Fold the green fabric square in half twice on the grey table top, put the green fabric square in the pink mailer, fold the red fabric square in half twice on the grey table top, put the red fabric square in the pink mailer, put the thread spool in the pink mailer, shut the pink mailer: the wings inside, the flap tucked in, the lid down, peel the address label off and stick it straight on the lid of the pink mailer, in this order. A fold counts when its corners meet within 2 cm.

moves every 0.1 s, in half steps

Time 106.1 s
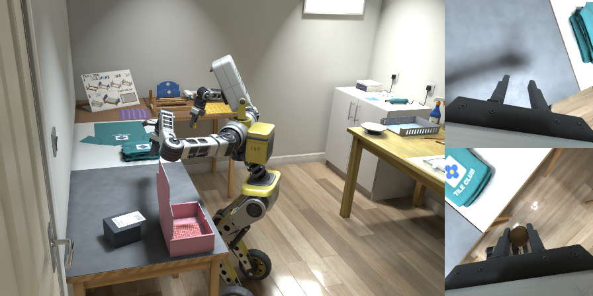C522 R469698826471595511536500593033e541662863 L427698714471595510534501594040e456660639

B500500425
B500500428
R499500498 B500500431
B500500435
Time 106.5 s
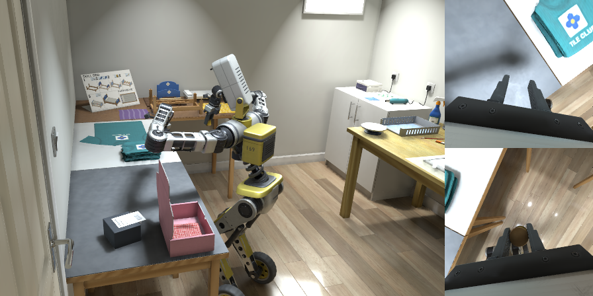C522 R489698839474595517553500585033e569662860 L425698737474595515552501585040e437660660

B500500438
B500500442
B500500446
B500500450
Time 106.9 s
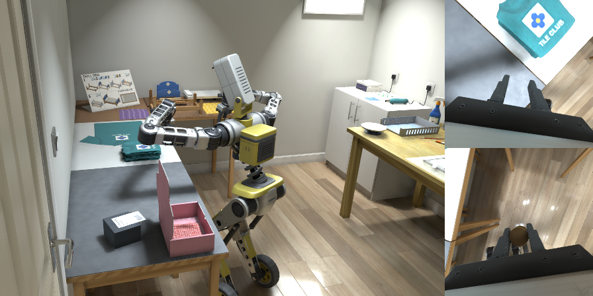C522 R509698847477595521568500573033e591662854 L428698759477595520567501574040e426660681

L499500498 B500500455
B500500459
B500500464
R498500501 B500500469
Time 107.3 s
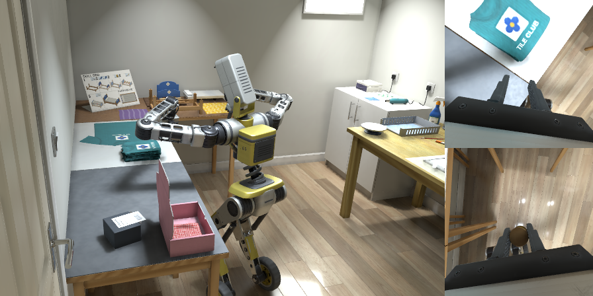C522 R526698851481595524578500563033e606662847 L433698775480595523577501563040e420660696

B500500474
B500500479
L501500497 B500500484
R499500498 B500500489
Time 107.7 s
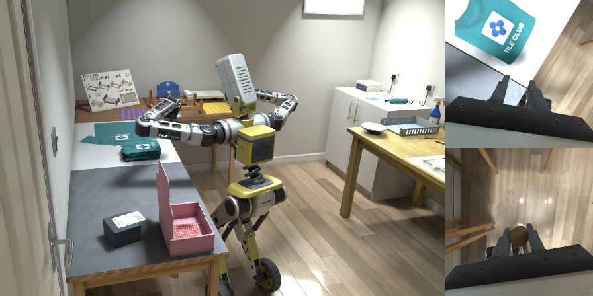C522 R534698852482595526582500557033e614662842 L436698783482595525581501558040e418660704

B500500494
R500500500500498500500 B497500499
R500500500 B491500501
B482500500
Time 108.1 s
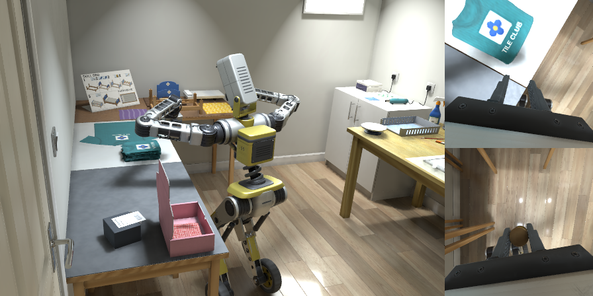C522 R535698851482595525582500557033e616662840 L437698783482595525582501557040e418660704

B472500499
B463500500
B455500500
B449500500
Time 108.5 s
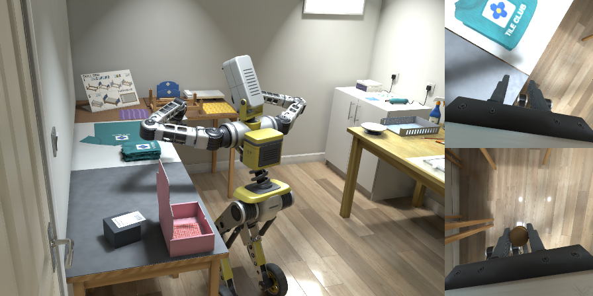C522 R544698838482595525582500557033e624662828 L446698770482595525582501557040e427660691

B443500500
B439500500
B435500499
B433500499
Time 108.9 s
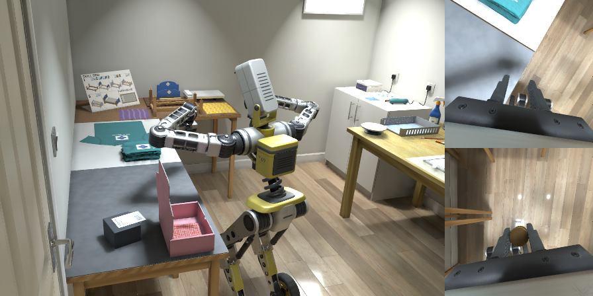C522 R560698816482595526582500557033e639662806 L461698748482595525582501557040e442660670

B431500500
B432500500
B433500500
B436500500
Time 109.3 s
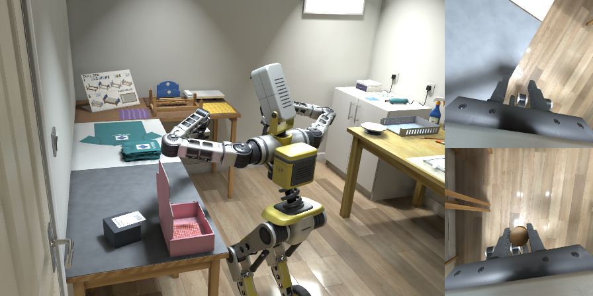C522 R577698791482595526582500557033e657662781 L478698723482595525582501557040e459660645

B440500500
R498500501 B446500499
B452500499
B459500500
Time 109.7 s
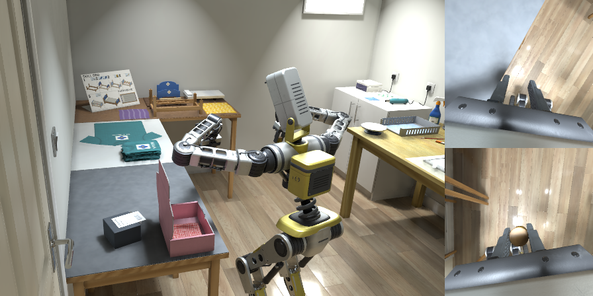C522 R591698771482595526582500557033e671662761 L492698703482595525582501557040e473660625

B466500500
B475500500
B484500500
hold
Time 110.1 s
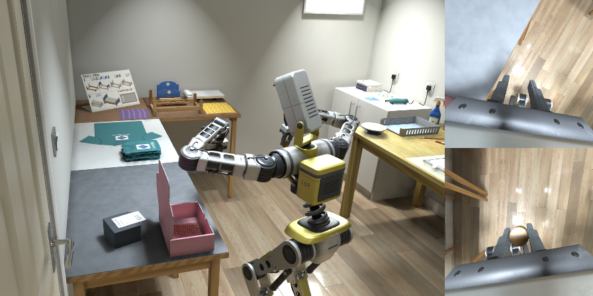C522 R597698761482595526582500557033e677662751 L499698693482595525582501557040e479660615

B500500504
B502500511
B501500519
B501500527
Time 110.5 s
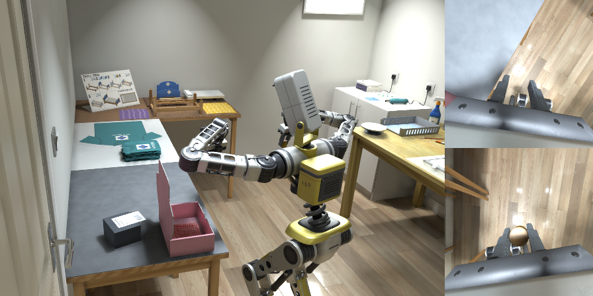C522 R594698762482595525581500559033e673662754 L497698692481595524581501559040e480660612

L499500498 B502500535
B503500542
R497500499 B504500549
B505500555
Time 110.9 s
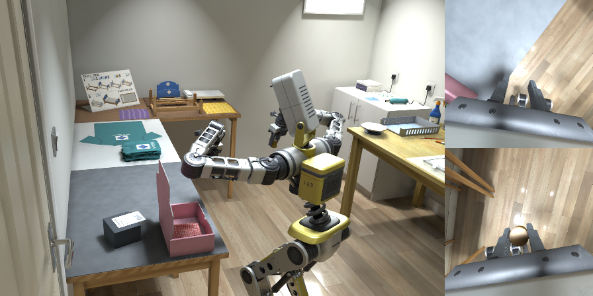C522 R578698760479595523572500569033e658662762 L491698677478595522572501569040e484660597

L499500498 B505501561
B505501567
B505500571
B506500575
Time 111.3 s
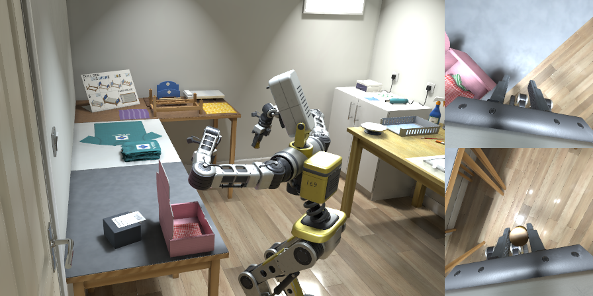C522 R553698754475595518557500582033e632662772 L485698655475595517557500582040e495660575

R500500500 B506501578
B507501580
B507500581
B507500582
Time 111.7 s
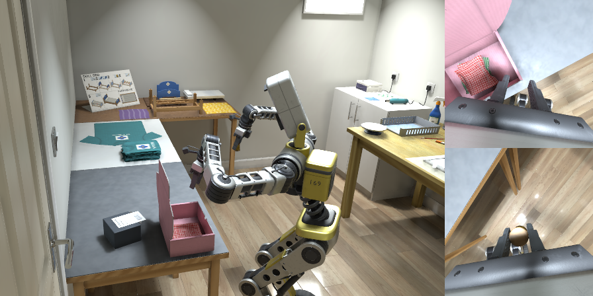C522 R526698740471595511536500593033e597662777 L483698628471595511535500594040e512660552

B506501582
B506501581
B506500579
B506500576
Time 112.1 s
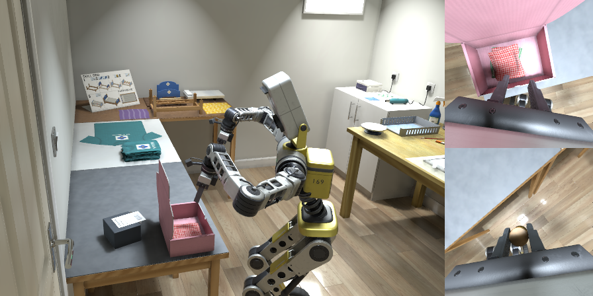C522 R503698719469595504512500599033e563662773 L489698600469595503511500599040e536660534

B506500572
B506501568
B505501563
B504500558
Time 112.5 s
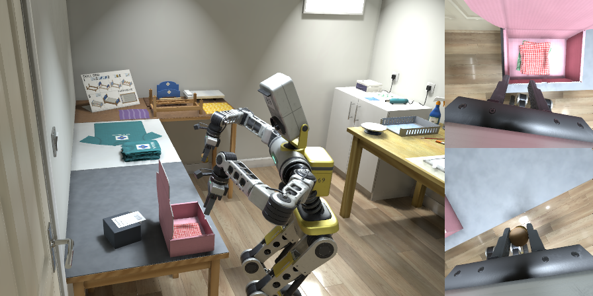C522 R487698698469595497491500600033e535662762 L499698578469595497490500600040e558660524

B504500552
B504500545
B503500537
R501500502 B502500530
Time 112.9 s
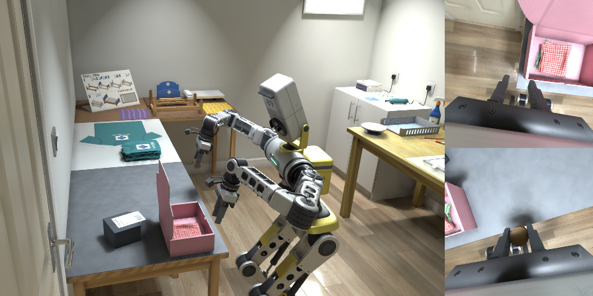C522 R480698682470595493477500597033e518662753 L508698565470595492476500597040e575660520

L499500503 B502500522
L498500501 B501500514
R499500503 L498500501
hold
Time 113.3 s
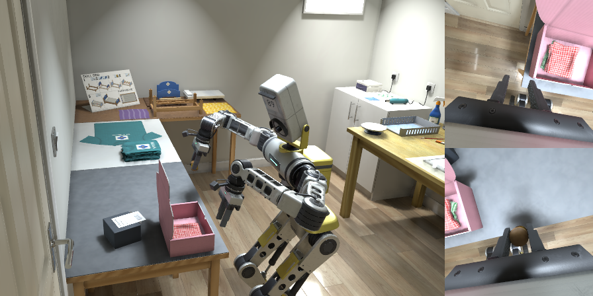C522 R478698677470595492472500596033e513662749 L511698561471595491472500596040e580660519

hold
hold
hold
R499502491500494500500 L495498496499506498500
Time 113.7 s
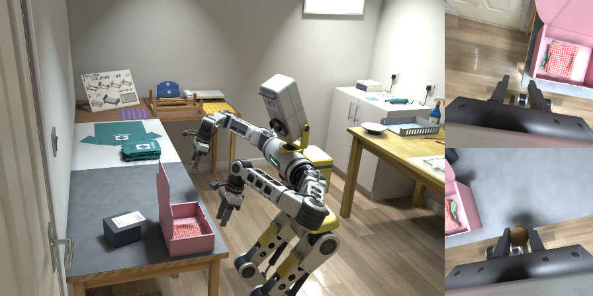C522 R478698677470595491472500596033e513662749 L511698562471595491472501596040e580660519

R499502479500486500500 L488496491498514497500
R498504462498472501500 L477492481495526491500
R495508445498460501500 L468488473493538488500
R494510431498450501500 L459486466494548485500
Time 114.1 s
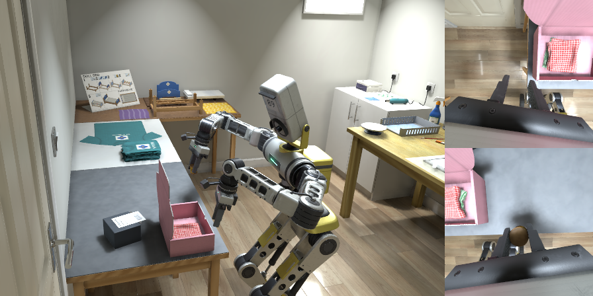C522 R477699667473595484450500586033e510662746 L506696557476597493495506600040e577659520

R495510421497444502500 L455484459492556482500
R496510419497442502500 L452482459490558483500
R498512418496442500500 L452482459490558483497
R498512418496440500500 L453484456490558483500
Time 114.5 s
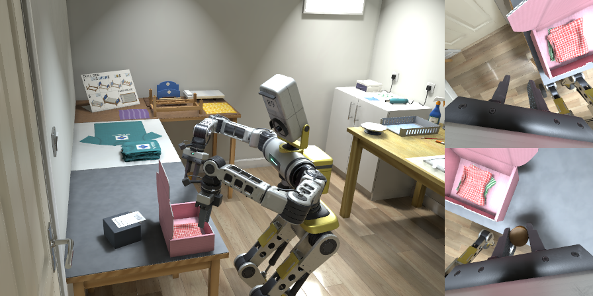C522 R477702649483594472417502556033e502664735 L495692548487599495539510592037e568657523

R497512420497440502500e471504443 L453484456490558483500
R498512422497442502500 L452482459490558483500e448480533
R498510422497442502500 L451480457490558483500e446478539
R498510422497442502500 L453480456491558485500e444478543
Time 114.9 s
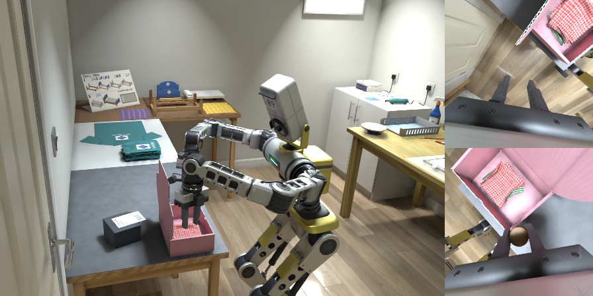C522 R476704632496594465401502515033e496665722 L485688538498600492575507566037e556654531

R499512424497442502500 L453484456491558485500
R499510431497446502500 L457484458489552486500
R499508443497454502500 L461484465490544487497
R499506459498468501500 L471488475493532492500
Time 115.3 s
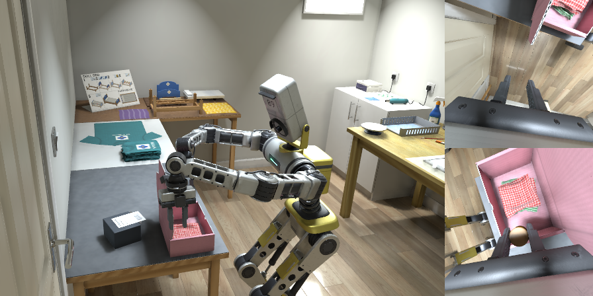C522 R476706619508593464402501480033e492668707 L477685531504599486593501537034e544650542

R499504475498482501500 L484492484495520496500
R500500488498492501500 L493496492496510498500
hold
hold
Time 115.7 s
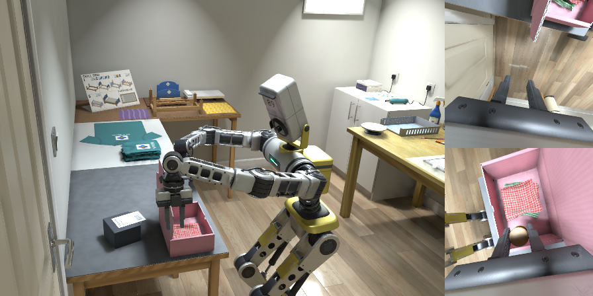C522 R476707616511593464404500472033e492668703 L474684529505598483596500528034e541649546

hold
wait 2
R498510501
R497524499
R493544497
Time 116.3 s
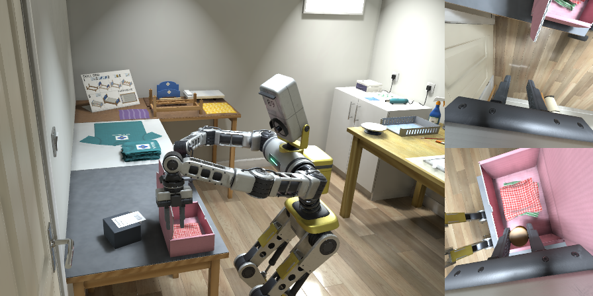C522 R475709616511593464404500472033e492669703 L474684529505598483596500528034e541649546

R489560497
R489570497
R490570494
R491562496
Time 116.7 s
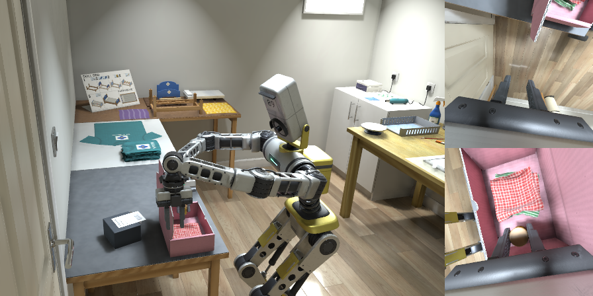C522 R473723615511593464404500472033e492676702 L474684529505598483596500528034e541649546

R495552499
R497538499
R500530500
R500520500
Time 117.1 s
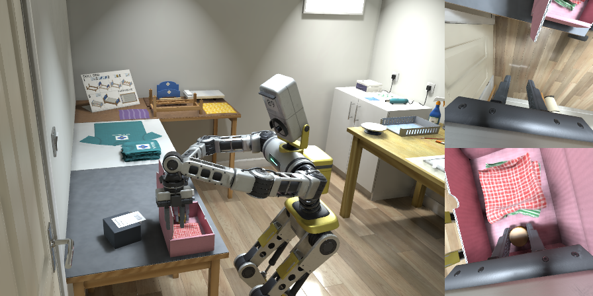C522 R472732614511593464404500472033e492681702 L474684529505598483596500528034e541649546

R500512500
R498504501
R500502500500500500513
hold
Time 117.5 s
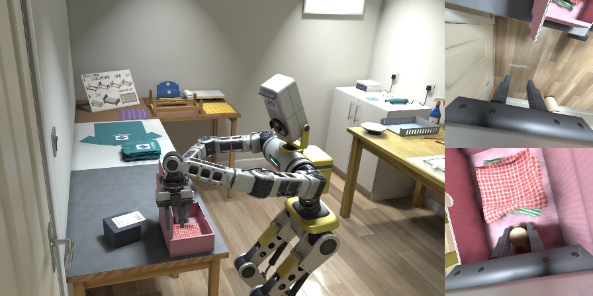C522 R472734615511593464404500472042e492682702 L474684529505598483596500528034e541649546

R500500500
hold
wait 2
R500488500
R500472500
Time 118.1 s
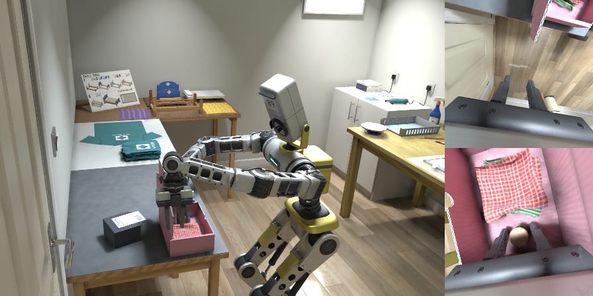C522 R472733614511593464404500472046e492681702 L474684529505598483596500528034e541649546

R503448501
R504424502
R508400502
R513390506500500500493
